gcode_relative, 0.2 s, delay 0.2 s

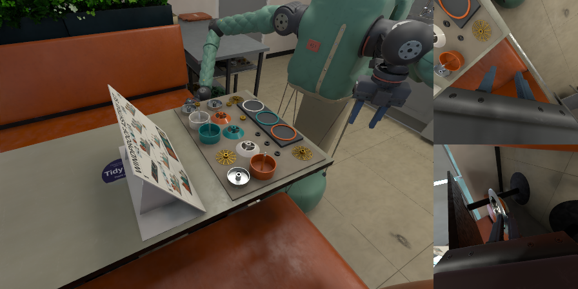R 616 -477 591, 88 11 -46, -45 -5 -89, 10. L 510 332 986, 0 0 -100, -41 91 0, 41. Base. Camera 1152 432 1351, -49 -55 -68, -75 66 1

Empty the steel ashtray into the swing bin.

T1 G91 G1 X-40.6 Y14.5 Z-14.2 A0.0 B0.0 C0.0 S5.6
